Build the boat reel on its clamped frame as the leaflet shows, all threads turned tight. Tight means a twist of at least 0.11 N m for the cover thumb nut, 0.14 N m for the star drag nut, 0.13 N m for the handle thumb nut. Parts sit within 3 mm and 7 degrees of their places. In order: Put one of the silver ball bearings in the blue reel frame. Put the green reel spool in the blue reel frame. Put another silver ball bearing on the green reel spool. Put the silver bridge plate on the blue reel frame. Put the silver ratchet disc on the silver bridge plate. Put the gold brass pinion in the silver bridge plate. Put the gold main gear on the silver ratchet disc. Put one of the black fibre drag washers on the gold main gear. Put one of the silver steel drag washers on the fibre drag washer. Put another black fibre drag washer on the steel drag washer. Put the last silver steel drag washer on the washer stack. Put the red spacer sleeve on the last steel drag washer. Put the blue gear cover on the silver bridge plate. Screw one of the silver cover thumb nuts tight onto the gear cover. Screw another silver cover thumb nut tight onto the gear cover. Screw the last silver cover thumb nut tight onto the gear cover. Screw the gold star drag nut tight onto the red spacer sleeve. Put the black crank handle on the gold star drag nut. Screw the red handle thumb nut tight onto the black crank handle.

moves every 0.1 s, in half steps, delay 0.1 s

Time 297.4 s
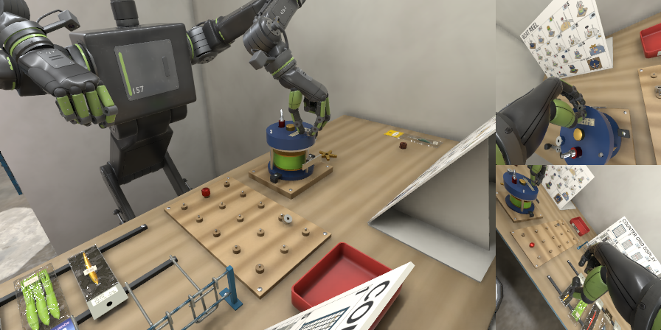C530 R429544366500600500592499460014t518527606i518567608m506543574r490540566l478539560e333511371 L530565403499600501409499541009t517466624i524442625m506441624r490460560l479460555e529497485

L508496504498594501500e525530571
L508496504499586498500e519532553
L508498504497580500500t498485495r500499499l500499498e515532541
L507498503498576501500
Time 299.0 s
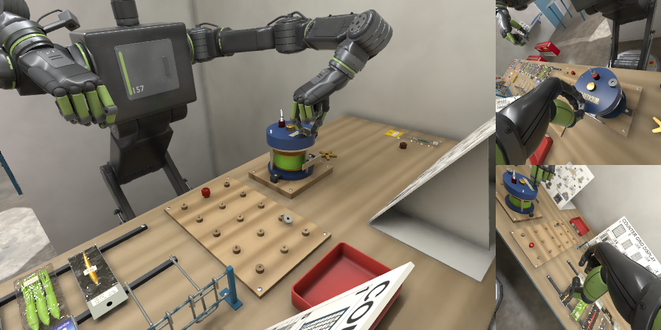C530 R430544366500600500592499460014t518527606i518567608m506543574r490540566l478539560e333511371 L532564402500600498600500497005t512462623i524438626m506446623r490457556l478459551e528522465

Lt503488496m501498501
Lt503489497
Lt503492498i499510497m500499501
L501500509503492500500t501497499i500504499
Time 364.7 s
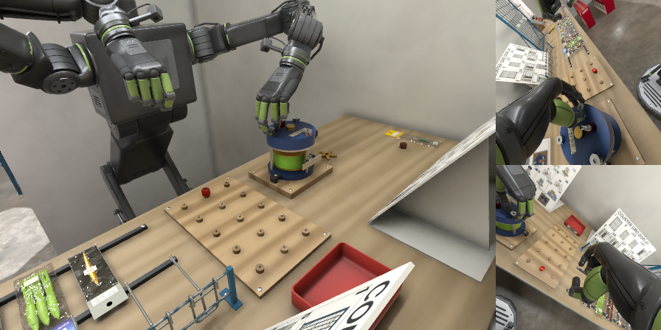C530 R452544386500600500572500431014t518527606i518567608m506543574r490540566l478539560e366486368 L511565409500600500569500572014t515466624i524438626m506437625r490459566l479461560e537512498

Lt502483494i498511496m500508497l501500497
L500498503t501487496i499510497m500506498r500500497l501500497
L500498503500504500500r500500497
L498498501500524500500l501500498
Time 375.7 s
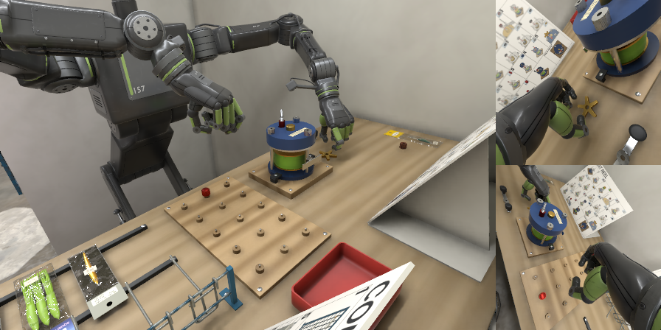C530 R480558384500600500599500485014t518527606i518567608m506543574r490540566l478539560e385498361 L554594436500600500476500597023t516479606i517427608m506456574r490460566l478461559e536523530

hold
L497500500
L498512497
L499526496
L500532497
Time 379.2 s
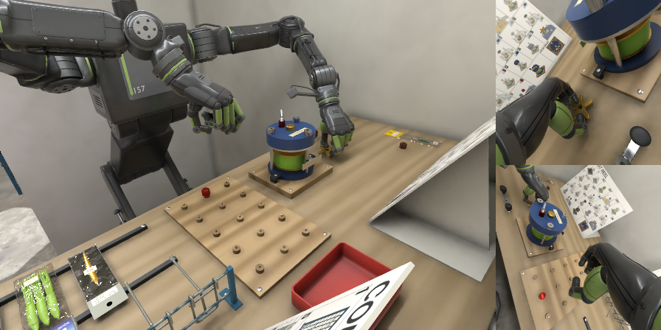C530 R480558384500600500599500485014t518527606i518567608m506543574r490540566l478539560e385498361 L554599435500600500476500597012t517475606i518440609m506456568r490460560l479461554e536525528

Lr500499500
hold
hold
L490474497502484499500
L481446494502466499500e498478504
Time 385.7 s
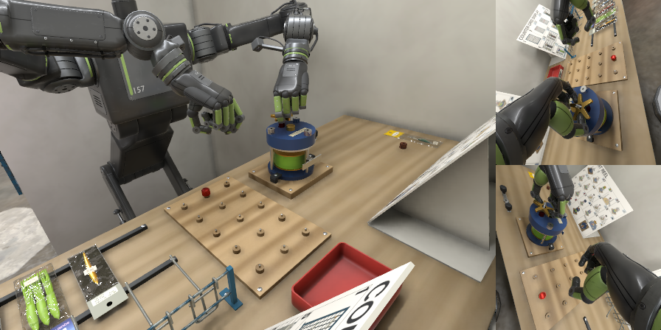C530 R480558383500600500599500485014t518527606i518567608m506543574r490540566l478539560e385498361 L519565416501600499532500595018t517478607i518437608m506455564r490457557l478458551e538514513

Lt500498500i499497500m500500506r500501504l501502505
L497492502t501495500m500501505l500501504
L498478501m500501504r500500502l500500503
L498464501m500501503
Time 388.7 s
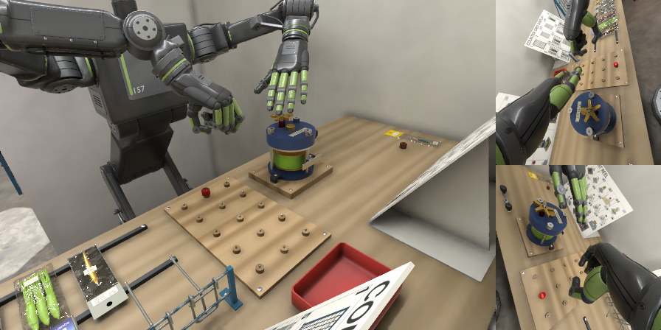C530 R480558383500600500599500485014t518527606i518567608m506543574r490540566l478539560e385498361 L518553416501600500532500595029t560399574i526359599m504350606r483361604l459383591e537510513

Lt489528514i490571527m500588500r504568509l506538514
Lt476541508i495578514m502591464r507592476l515572496
Lt468543496i500551501m503555454r506570451l516567469
Li501519497m502516470r503528458l505539460
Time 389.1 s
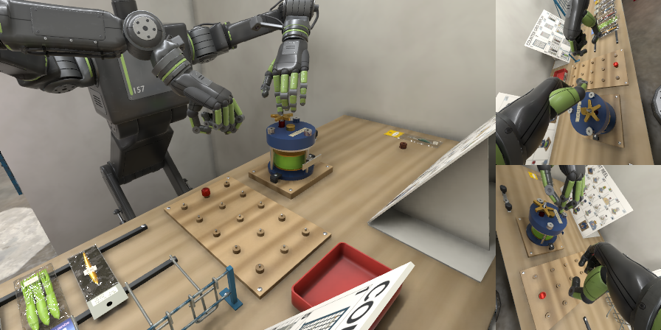C530 R480558383500600500599500485014t518527606i518567608m506543574r490540566l478539560e385498361 L518553417501600500532500595000t547424588i516428629m504440609r487432613l472423604e537510513

Lt487514494i500504499r501504483l504509475
Lt494505498i499500500m500501494r500501494l503501492
L498498501500498500500t498502499i500503499m500500495r500499495l502500495
L498496504498492501500t498502499m500500496r500499496l502499496
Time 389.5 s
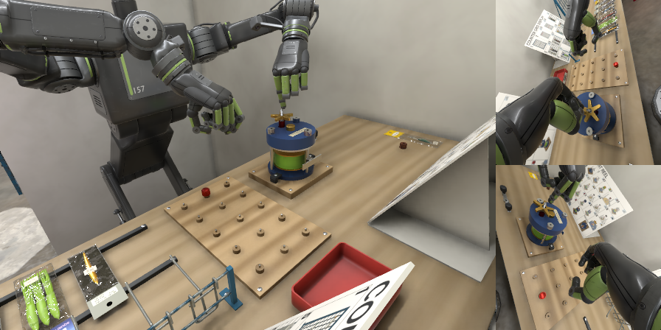C530 R480558384500600500599500485014t518527606i518567608m506543574r490540566l478539560e385498361 L518553417501600500532500595000t524454582i517450625m506456578r490461570l476462564e537510513

L499494506494486502500t497501499
L501490509490478503500t498501498
L501488512488470504500e495496534
L501488512487466507500e493494535
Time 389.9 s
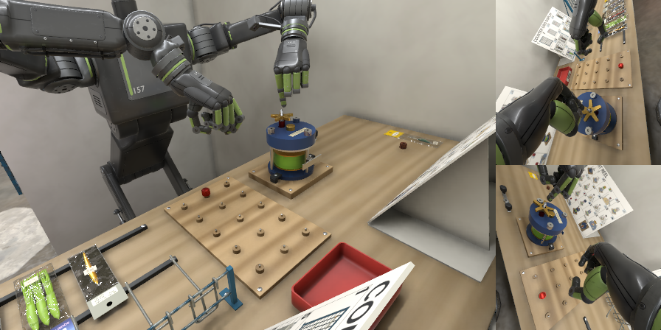C530 R480558383500600500599500485014t518527606i518567608m506543574r490540566l478539560e385498361 L519552417499600496522504597000t521456581i517452625m506456574r490460566l478461560e537511516

L501490512487466507500
L502492513488468504500
L502494513487468502500
L501500514486466501500
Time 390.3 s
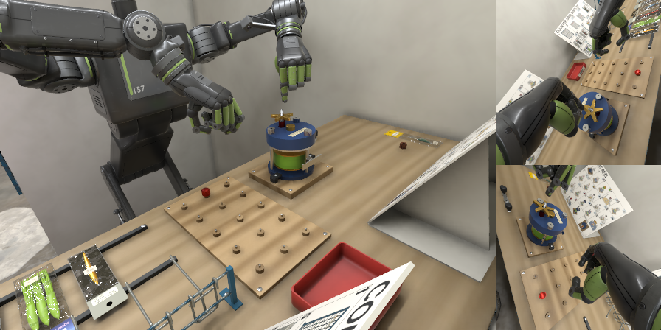C530 R480558384500600500599500485014t518527606i518567608m506543574r490540566l478539560e385498361 L519550420497599486497514599000t521456580i517452625m506456574r490460566l478461560e535510524

L499504513486466501500
L498504511486466501500
L498506511487466499500
L499508508486468498500
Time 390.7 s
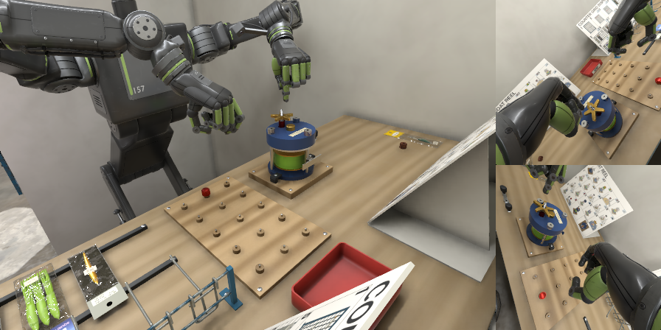C530 R480558384500600500599500485014t518527606i518567608m506543574r490540566l478539560e385498361 L520551422501597476472524593000t521456580i517452625m506456574r490460566l478461560e535513530

L499508508486470498500
L497506507490476500500
L498502504493484500500e501496494
hold
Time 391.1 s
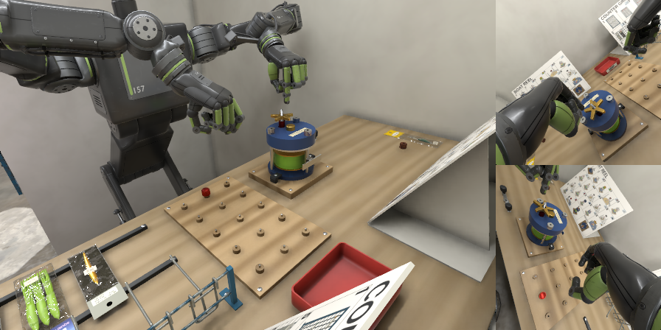C530 R480558384500600500599500485014t518527606i518567608m506543574r490540566l478539560e385498361 L521553424508594468453532582000t521456580i517452625m506456574r490460566l478461560e535515530

L497498502499498498500
hold
hold
hold
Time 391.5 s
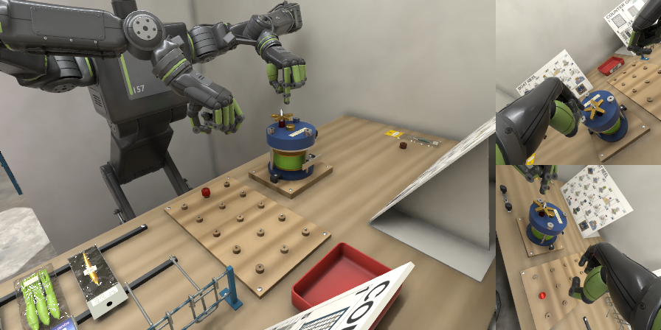C530 R480558384500600500599500485014t518527606i518567608m506543574r490540566l478539560e385498361 L521553424510594467450534580000t521456580i517452625m506456574r490460566l478461560e535514530

L497512500
L497524500501498502500
L497526500
L497522502
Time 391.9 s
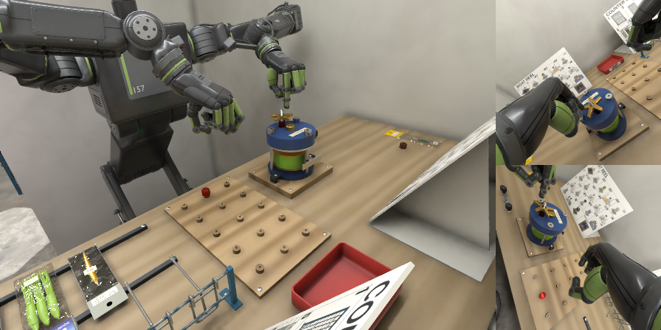C530 R480558384500600500599500485014t518527606i518567608m506543574r490540566l478539560e385498361 L521557424509594467449533580000t521456580i517452625m506456574r490460566l478461560e535515529

L497520502
L498518501
L498510501
hold
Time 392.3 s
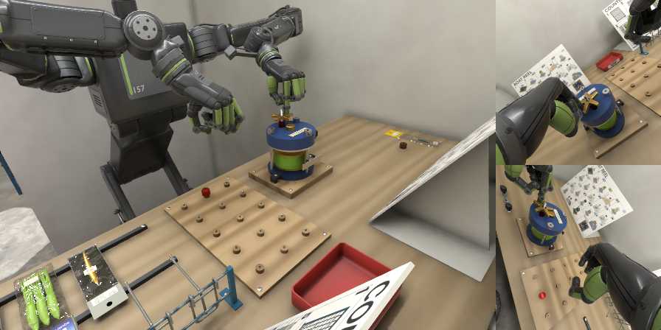C530 R480558384500600500599500485014t518527606i518567608m506543574r490540566l478539560e385498361 L521562424509594467449533580000t521456580i517452625m506456574r490460566l478461560e536517529

hold
hold
L505498486
L512498472
L504498465i500499500
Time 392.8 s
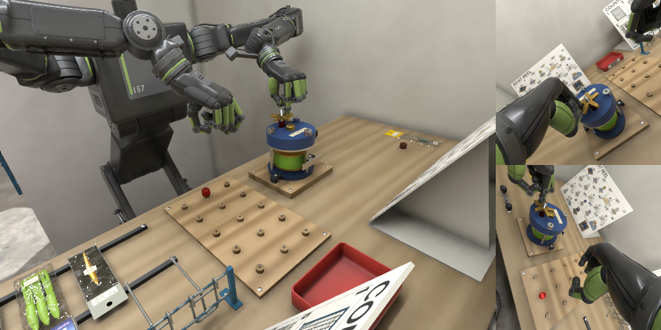C530 R480558384500600500599500485014t518527606i518567608m506543574r490540566l478539560e385498361 L522562422509594467449533580000t521456580i518454624m506456574r490460566l478461560e536518528

L493498463i500498501
L478498469e507486458
L466498477
L461496491i500499500
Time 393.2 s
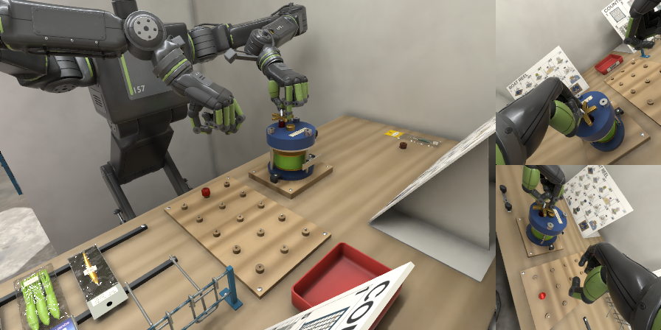C530 R480559383500600500599500485014t518527606i518567608m506543574r490540566l478539560e385498361 L520562415509594468449533580000t521456580i517452625m506456574r490460566l478461560e537516519

L460496502t500499500
L466498517i500501500
L474500529
L489498535
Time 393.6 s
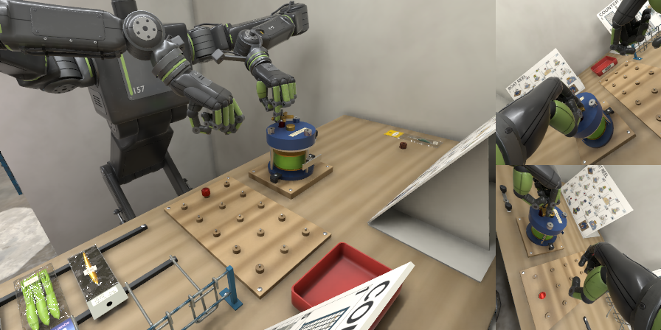C530 R480558383500600500599500485014t518527606i518567608m506543574r490540566l478539560e385498361 L513562417510594467449533580000t521456580i517448626m506456574r490460566l478461560e538515515

L500498537i500503499
L515498534i500503499
L524498527i500503499
L533500515i500504499
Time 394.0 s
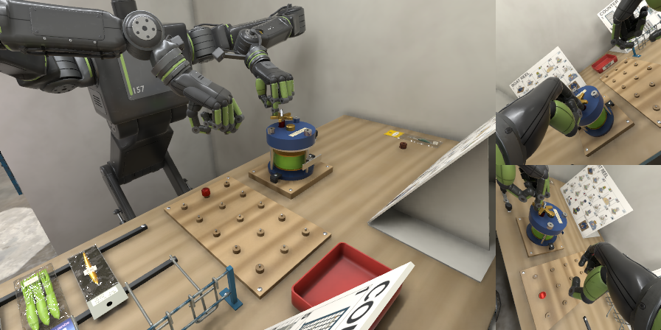C530 R480558383500600500599500485014t518527606i518567608m506543574r490540566l478539560e385498361 L514562424509594467449533580000t521456580i517451625m506456574r490460566l478461560e537517523

L537500500i500504499
L532500486i500501499e498492501
L524498475i499499500e503490483
L511496467i499498501e507492473
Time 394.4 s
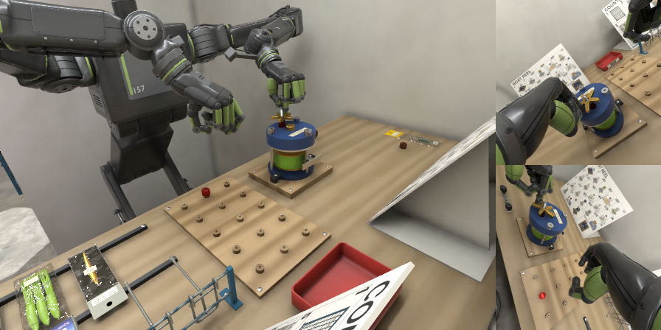C530 R480558384500600500599500485014t518527606i518567608m506543574r490540566l478539560e385498361 L521562423509594467449533580000t521456580i518458622m506456574r490460566l478461560e536517528

L499498464i499496502
L484498467i499497501
L472498471i499495501
L463496483i499497501
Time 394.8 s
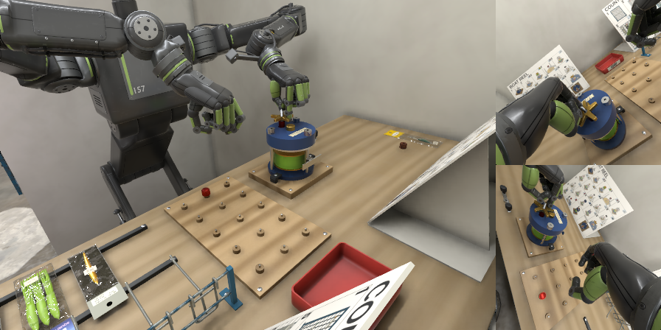C530 R480558384500600500599500485014t518527606i518567608m506543574r490540566l478539560e385498361 L521562416509594468449532580000t521456580i518454624m506456574r490460566l478461560e537516521

L456498495i499496501
L457500509i499497501
L466498522
L479498532
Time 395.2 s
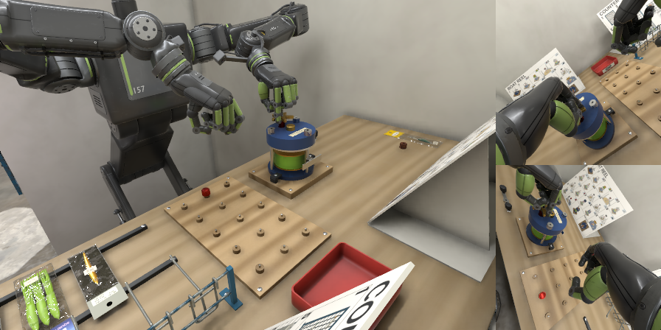C530 R480558383500600500599500485014t518527606i518567608m506543574r490540566l478539560e385498361 L514562416509594468449533580000t521456580i517450625m506456574r490460566l478461560e538515515

L491498539i500502499
L507498537e493502545
L520498530i500502499
L530498520i501505498
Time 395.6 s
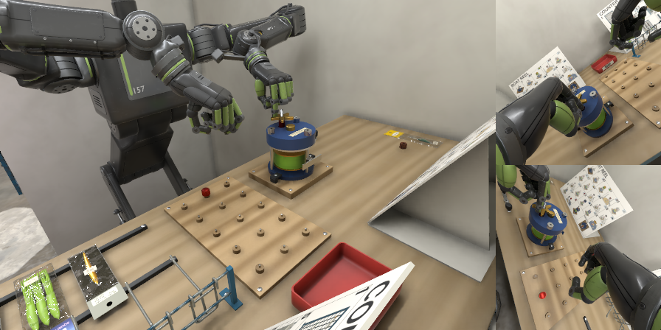C530 R480558384500600500599500485014t518527606i518567608m506543574r490540566l478539560e385498361 L513562423509594467450533580000t521456580i517450625m506456574r490460566l478461560e537516522

L536498509i500503499
L537500493
L529500482
L519500471i500499500
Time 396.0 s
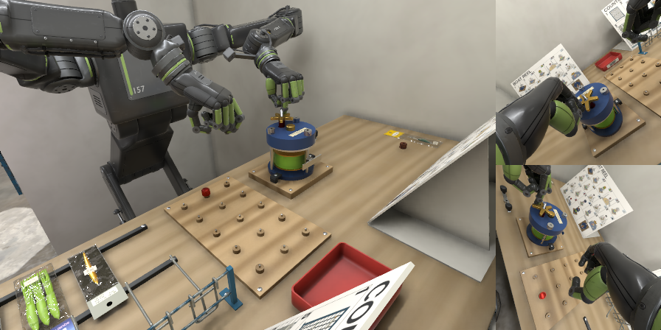C530 R480558384500600500599500485014t518527606i518567608m506543574r490540566l478539560e385498361 L520562423509594467449533580000t521456580i518456623m506456574r490460566l478461560e536518528

L507498465i500499500
L491496464i500499500
L476496468i499499501
L464496477e506486461
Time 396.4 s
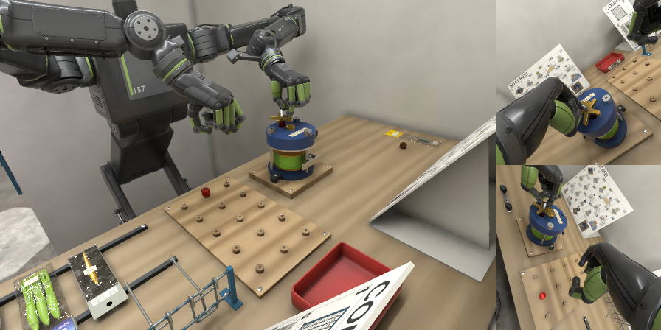C530 R481558384500600500599500485014t518527606i518567608m506543574r490540566l478539560e385498361 L522563417509594468449533580000t521455580i518456622m506456574r490460566l478461560e537517522

L457498489i500501500
L456500500i501505498
L461500514
L471498528
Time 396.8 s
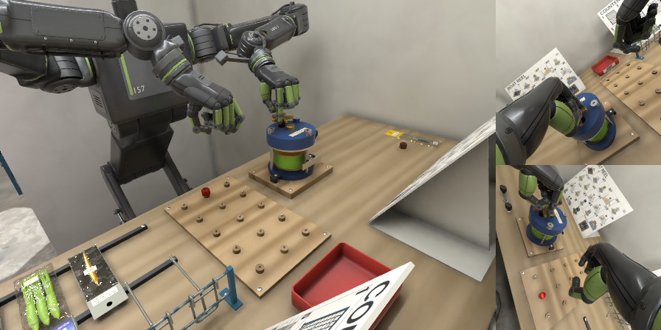C530 R480558383500600500599500485014t518527606i518567608m506543574r490540566l478539560e385498361 L515563415510594467449533580000t521456580i518454624m506456574r490460566l478461560e538515515

L484498536i501505498
L500498537
L515498534
L526498526i500502499
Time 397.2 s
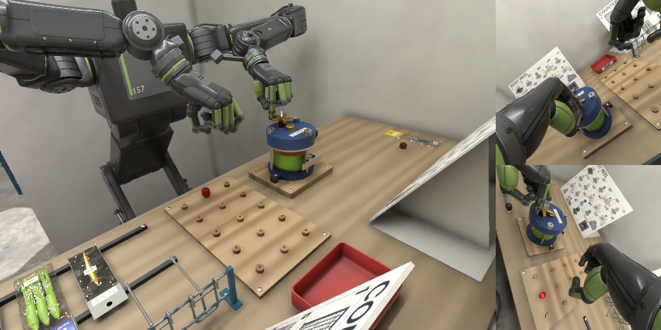C530 R480558384500600500599500485014t518527606i518567608m506543574r490540566l478539560e385498361 L512563422510594467449533580000t521456580i518458622m506456574r490460566l478461560e537516520

L532498516
L534500503i499500500
L533500488i499499501e498496504
L524500475i499498501
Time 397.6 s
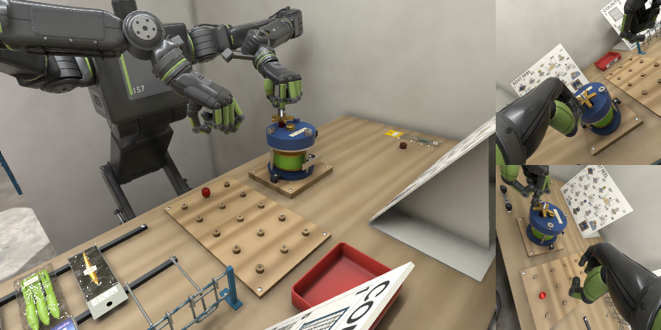C530 R480558384500600500599500485014t518527606i518567608m506543574r490540566l478539560e385498361 L519563424509594467449533580000t521456580i519460621m506456574r490460566l478461560e536519528

L513496466
L497496465i500500499
L485498466i500500499
L470498472i499499500
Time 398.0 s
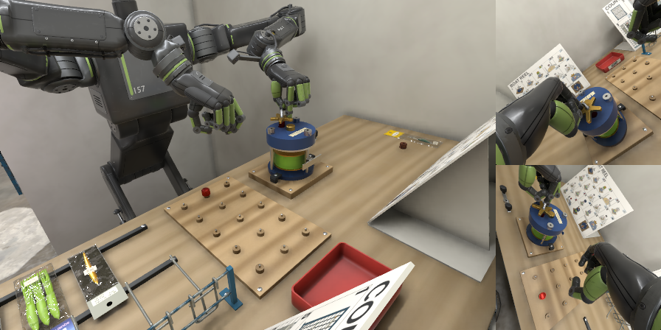C530 R481558384500600500599500485014t518527606i518567608m506543574r490540566l478539560e385498361 L522563418509594468449532580000t521456580i518457623m506456574r490460566l478461560e537517523

L461496481i499498500
L457498492t501499500i499498500
L458500496i499497500
L471500504
